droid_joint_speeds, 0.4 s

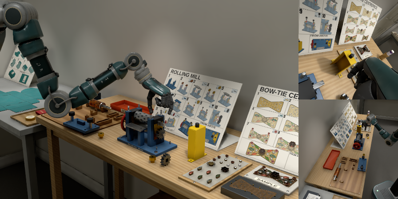R joints -5 19 71 105 -5 -87 23, 160 -665 178, -1 0 -100, -6 -100 1, 37, tips 15 11 124, 15 83 125, 6 43 74, -10 40 66, -22 39 59. Torso joints 892. Base. Camera -1207 -813 648, 95 13 -29, 14 -99 0

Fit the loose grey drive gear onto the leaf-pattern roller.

[-0.34, 0.07, 0.29, -0.12, 0.79, 0.22, -0.73, 0.62, 0.000, 0.000, 0.000, 0.000, 0.000, 0.000, 0.000, 0.000, 0.000, 0.000, 0.000, 0.000, 0.000, 0.000, 0.000, 0.000, 0.000, 0.000, 0.000]
